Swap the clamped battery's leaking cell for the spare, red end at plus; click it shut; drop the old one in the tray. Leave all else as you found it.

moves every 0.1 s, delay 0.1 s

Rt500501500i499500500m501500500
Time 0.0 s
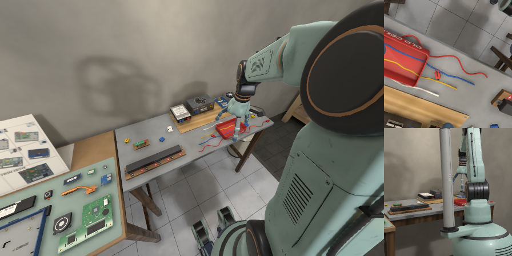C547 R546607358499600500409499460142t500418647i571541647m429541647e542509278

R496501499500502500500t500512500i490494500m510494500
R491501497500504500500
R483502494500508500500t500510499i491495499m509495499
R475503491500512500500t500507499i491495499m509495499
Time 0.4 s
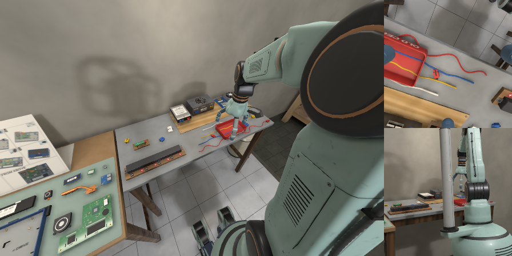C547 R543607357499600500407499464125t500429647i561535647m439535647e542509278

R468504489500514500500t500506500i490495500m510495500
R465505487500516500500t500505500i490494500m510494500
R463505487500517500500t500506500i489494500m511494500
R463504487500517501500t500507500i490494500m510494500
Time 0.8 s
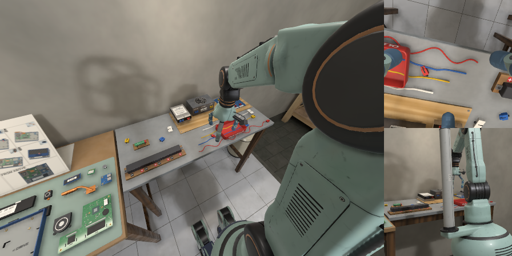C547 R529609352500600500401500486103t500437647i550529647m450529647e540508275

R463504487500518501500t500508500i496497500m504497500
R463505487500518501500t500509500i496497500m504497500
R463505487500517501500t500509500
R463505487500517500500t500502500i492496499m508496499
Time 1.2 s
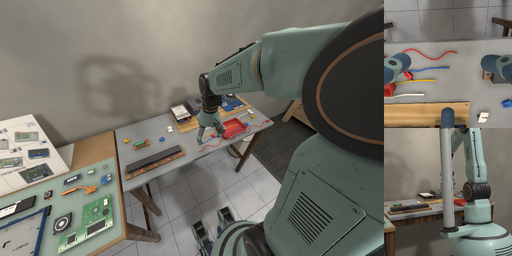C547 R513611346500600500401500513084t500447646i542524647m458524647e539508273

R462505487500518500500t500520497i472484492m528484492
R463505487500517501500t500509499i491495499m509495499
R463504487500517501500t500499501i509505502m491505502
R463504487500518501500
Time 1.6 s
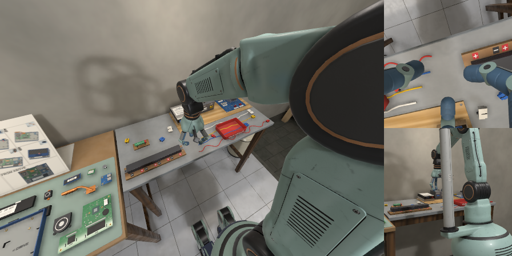C547 R496613340501600500407500538051t500461645i526515644m474515644e537508275

R463505487500518501500t500494501
R463505487500517501500
R463505487500517501500
R463505488500518501500
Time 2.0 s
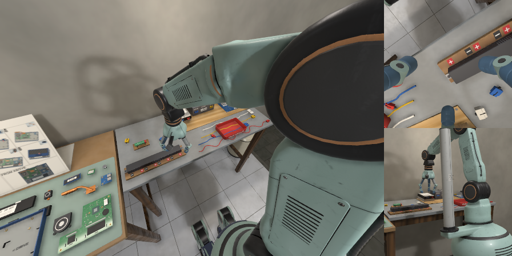C547 R480615334501600500421500561078t500453647i541523647m459523647e532510277

R462505487500518501500
R462505487500517501500
R463505487500517501500
R465506489500517501500
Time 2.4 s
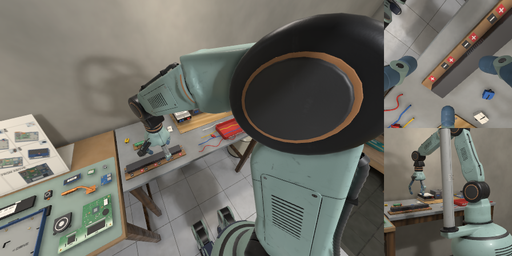C547 R463617328501600501440500580078t500453647i541523647m459523647e524513280

R471512494499514501500
R479520502499508500500
R487522507500503500500
R493519508
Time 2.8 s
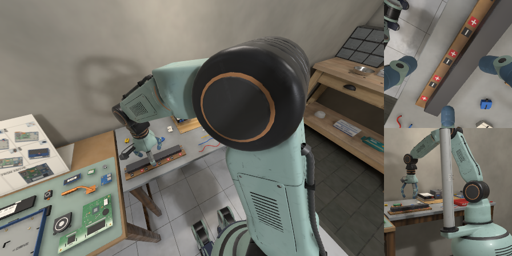C547 R452624326501600500454501589078t500453647i541523647m459523647e515517284

R497512506
R499505503
hold
hold
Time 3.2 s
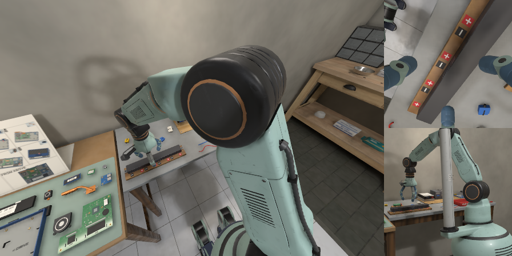C547 R450628329501600500454500589078t500453647i541523647m459523647e512520287

R499505505t500505500i496498500m504498500
R499510510
R498516515t500505500i496498500m504498500
R498519517500500501500t500505500i495497500m505497500
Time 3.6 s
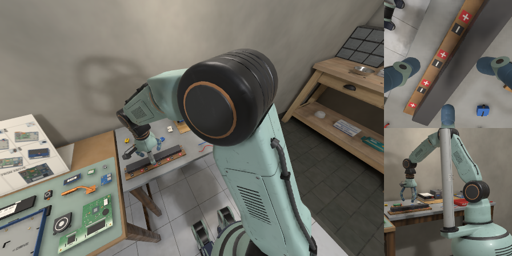C547 R450631332500600500454500589071t500457647i538522647m462522647e510521289

R498519516t500512497i485491496m515491496
R498516512t500502500i497498500m503498500
R499514507
R500514503i505503501m495503501
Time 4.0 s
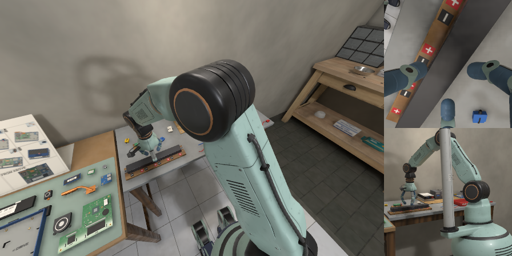C547 R449639338500600500455500589054t500464646i530517646m470517646e506526294

R500513501
R500512500
R500507500
hold
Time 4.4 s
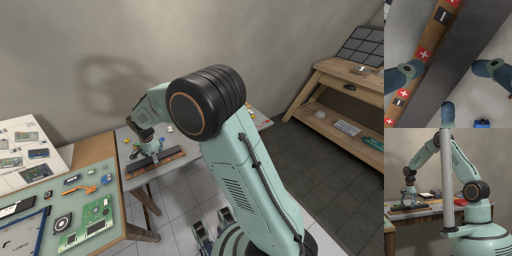C547 R449644338500600500455500589061t500461647i533519646m467519646e504529296

hold
Rt500507499i495497500m505497500
Rt500513499i490494500m510494500
Rt500512500i490494500m510494500
Rt500498500i490494500m510494500
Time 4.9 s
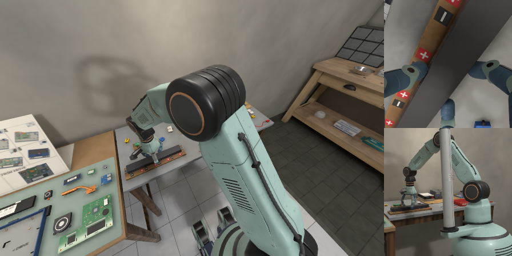C547 R449645338500600500455500589049t500467647i528516647m472516647e504529296

Ri501500500m511493500
Rt500514495i490493495m510493495
R500500499t500535486i470482481m527483481
Rt500546473i456474460m541474458
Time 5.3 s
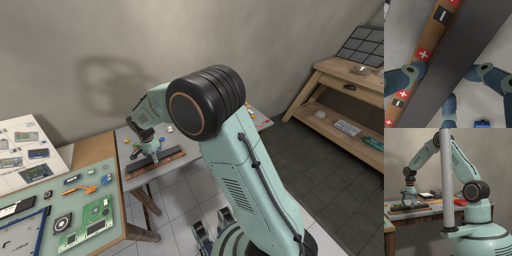C547 R449645338500600500455500589039t500466647i521514645m481514646e504529296

Rt500548468i460472458m539471456
Rt500548467i474471470m527471468
Rt500547469i477471473m525471471
Ri478471473m524470471
hold
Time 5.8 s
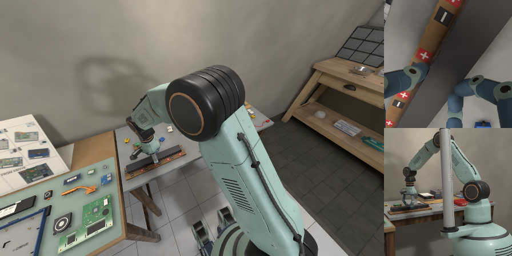C547 R449645338500600500455500589025t500468646i505514640m494514640e504529296

Rt500547468i479470473m523470471
R500495500
R500491500i480470474m522469472
R500489499
R500489500t500549467i481470475m520469473
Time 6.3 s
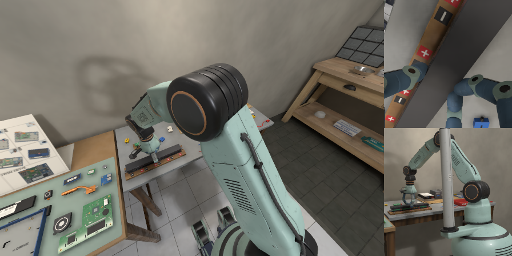C547 R449642338500600500455500589024t500467646i505512639m495512640e505528296

R500485500i482470476m520469474
R500482500i483470477m519469474
R500482500t500550466i484470478m518469475
R500486500
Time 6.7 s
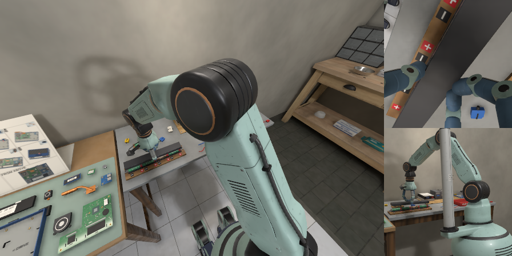C547 R449635338499600500455500589023t500465646i505511639m495511640e507526294

R500492500i486470480m517470477
hold
Ri487470480m515470477
Rt500551469i472477467m528477466
R499500501
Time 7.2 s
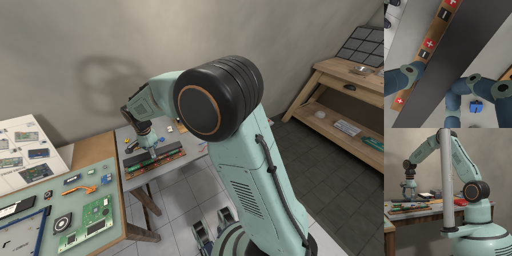C547 R449632338500600500454500589023t500464646i505510640m495510640e508525293

R496501506500500499500
R492501513501500498500
R486502522502500497500t500549470
R481504528502500496500
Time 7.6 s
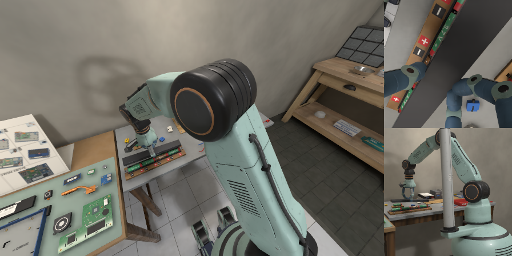C547 R447633341501600500454500589024t500466646i505512639m495512640e506527294

R480509529502500496500
R483513526502500497500
R490520515502500498500
R496526506
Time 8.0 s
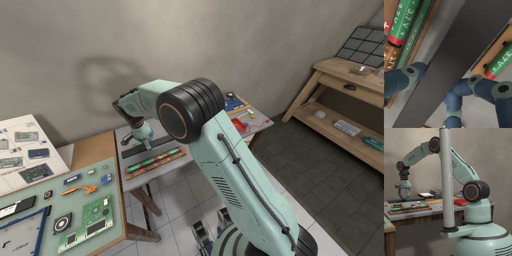C547 R439636353507600503454501589024t500466646i505512639m495512640e497538301

R499526501
R500522500
R500517500
R500511500
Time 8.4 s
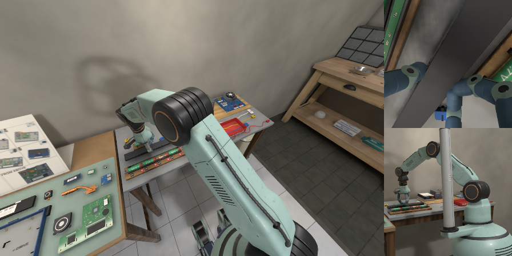C547 R438647354508600504454500589024t500466646i505512639m495512640e494544304

R500505499
hold
R500501500
hold
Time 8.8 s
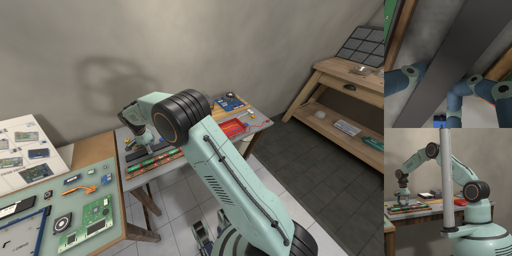C547 R438650354507600504454500589024t500466645i505512639m495512640e493545304

Rt500539481i478480477m523480476
R500500500t500515496i491492494m509492494
R500499500t500499500i501500500m499500500
Rt500496500i502501500m498501500
Rt500495500i503502500m497501500
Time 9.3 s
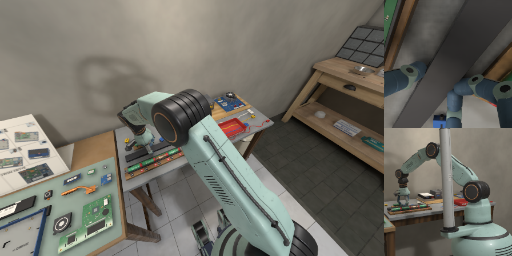C547 R438650354507600504454500589028t500464646i506513640m494513641e493545304

Rt500489500i519508504m481508504
Rt500490501i522507506m479509505
Rt500497500i521504505m479505504
Rt500504500i513501502m487501502
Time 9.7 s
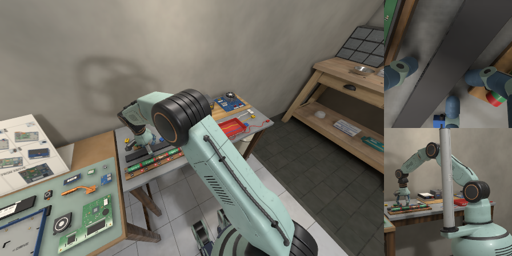C547 R438650354507600504454500589057t500453646i524519645m476520645e493545304

Rt500507500i509501501
Ri507501501
Ri507501501m498500500
hold
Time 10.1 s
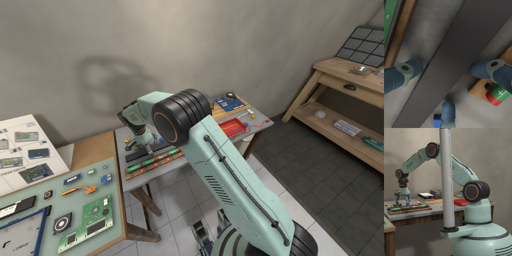C547 R438649354507600504454500589062t500460646i533519646m467520646e493545304

Ri506502501
Ri505502502
R500500500t500494500i510505501m494503500
R500496500i511506501
R500489500t500495500i510506501
R500480500i502502500
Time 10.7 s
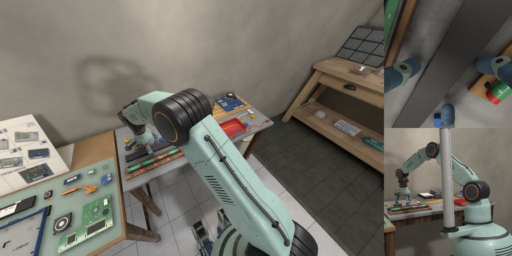C547 R438649354507600504454500589074t500456646i541523647m462522646e494544304

R500476500i497499499
R500479500i495498499
R499484500
R500492500
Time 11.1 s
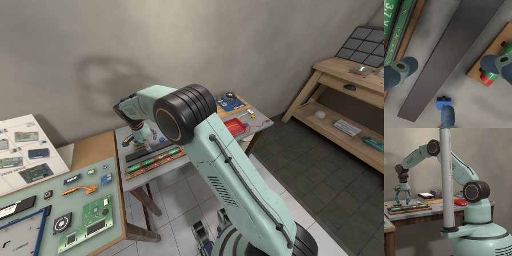C547 R438640354507600504454500589077t500454646i542524646m460523646e496541302

R500498500
hold
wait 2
Rt500494502i504503502m495503502
Rt500483503i514508503m485509503
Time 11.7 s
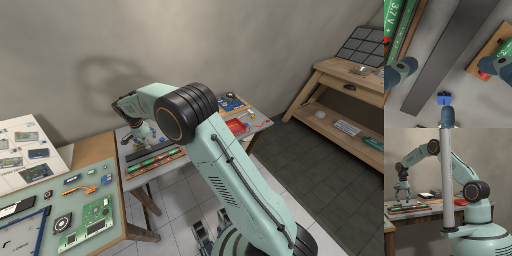C547 R438637354507600504454500589077t500454647i540523646m460523646e496540302

Rt500476502i524514502m476514502
Rt500474498i525514498m475514498
Rt500480497i517510497m483510497
hold
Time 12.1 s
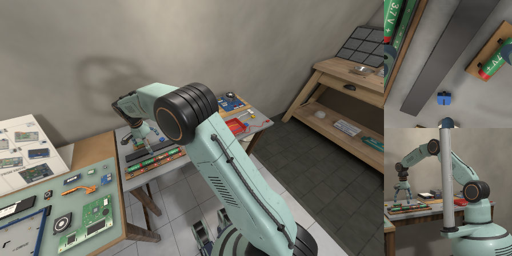C547 R438637354507600504454500589135t500425648i566538648m434538648e496540302

hold
hold
R504500497t500502500i498499500m502499500
R508500494499500501500t500514500i490494500m510494500
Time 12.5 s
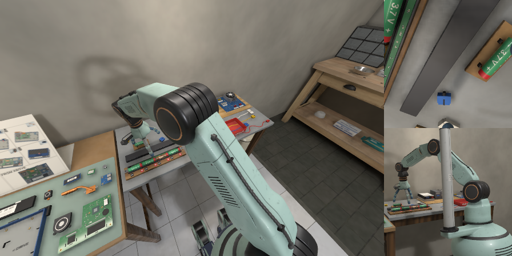C547 R438637354507600504454500589142t500418646i571541647m429541647e496540302

R510499493t500513500i490494500m510494500
R510500493499500501500t500510499i491495499m509495499
R509500493t500506499i491495499m509495499
R510500493499500501500t500505500i490494500m510495500
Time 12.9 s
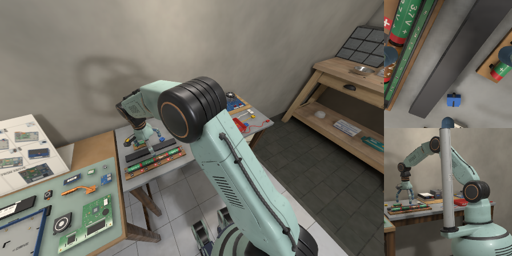C547 R442637351506600503454500589120t500432646i558534647m441534647e499536300

R510500493t500505500i490494500m511494500
R509500493499500501500t500506500i489494500m511494500
R509500493t500508500i490494500m510494500
R510500494500500501500t500508500i491494500m509494500
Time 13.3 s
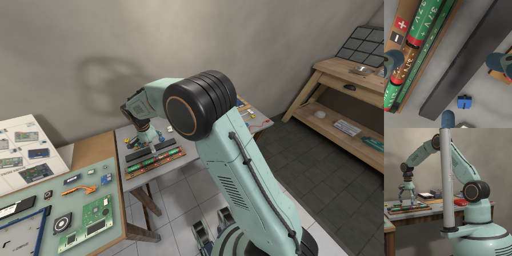C547 R446637348504600502454500589095t500440646i546527647m454527647e502532299

R510500493499500501500t500508500i496497500m504497500
R509499493499500501500t500508500i496498500m504498500
R510500493t500509500i498499500
R510500493500500501500t500504500i492496499m508496499
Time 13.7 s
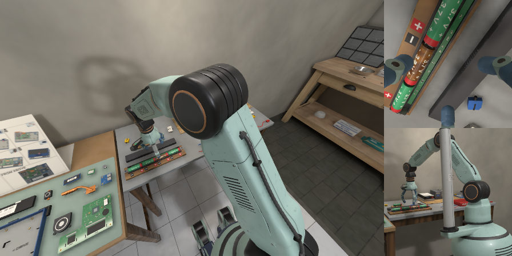C547 R451637345503600501454500589078t500450646i539523647m461523647e505529297

R510500493499500501500t500518497i474485492m526485492
R510500493499500501500t500506500i494496499m506496499
R509500493t500499501i508505502m492505502
R509501493499500501500
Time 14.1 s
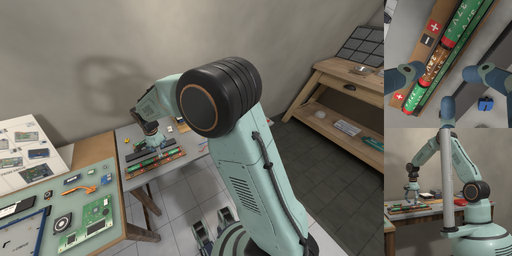C547 R455637342501600501454500589049t500462646i525514644m475515644e509526295

R506503496
R503504499i504502500m496502500
R501504499
hold
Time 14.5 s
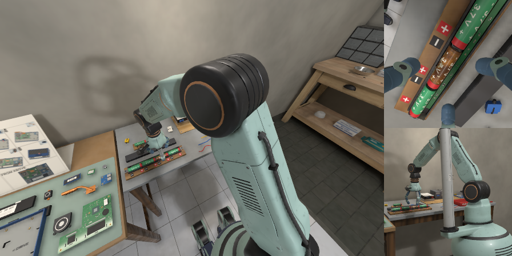C547 R457639340500600500454500589071t500457647i538522647m462522647e510524294

R500500500
hold
R500501501t500504495i495497493m505497493
R500506500t500509491i490494486m510494486
R500511500t500511487i490494488m510494488
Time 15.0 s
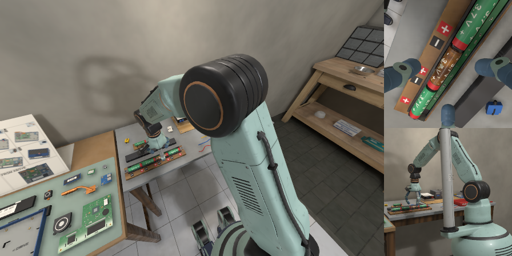C547 R457639340500600500454500589064t500460644i534520643m466520643e510525295

R500512500500499501500t500511491i491495493m509495493
R500510500t500507495i497498498m503498498
R500510500i496498499m504498499
R500510499t500503499
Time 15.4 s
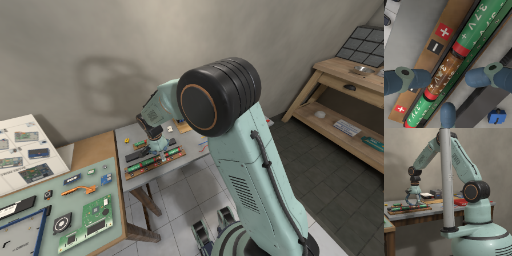C547 R457644340500600500454500589041t500472633i525514633m475514633e509526296

R500509500t500499501i490494495m510494495
R500508500t500495502i499499500m501499500
R500505500t500501500
Ri503502502m497502502
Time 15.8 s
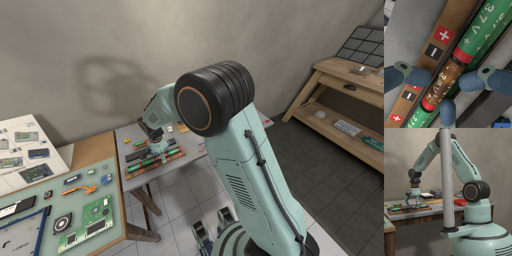C547 R457648340500600500454500589034t500470634i520511631m480511631e508528297

hold
Rt500506499i496498500m504498500
Rt500506499
Rt500501499i496498500
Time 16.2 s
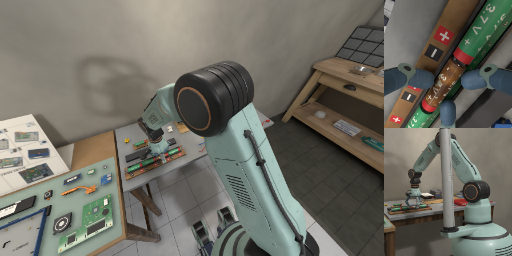C547 R457648340500600500454500589031t500475633i520511632m480512632e507528298

Rt500500499i496498500m504498500
Ri496498500m504498500
Ri496497500m504498500
Ri496497500m504497500
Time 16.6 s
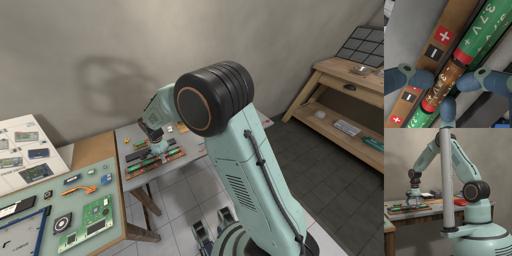C547 R457648340500600500454500589025t500475633i515509633m485509632e507528297

Ri496497500m504497500
Ri496497500m504497500
Ri495497500m504497500
Ri495497499m505497499
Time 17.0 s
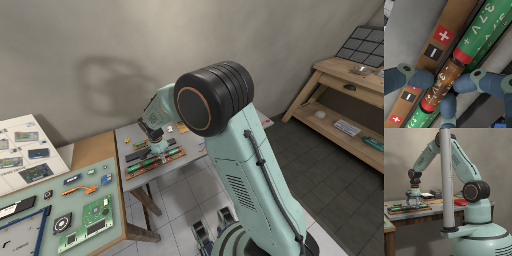C547 R457648340500600500454500589020t500475633i512507633m488507633e507528297

Ri495496499m501499499
Ri495496499
Ri495496499
Rt500508497i494495494m506495495
Rt500518491i483488482m518488485
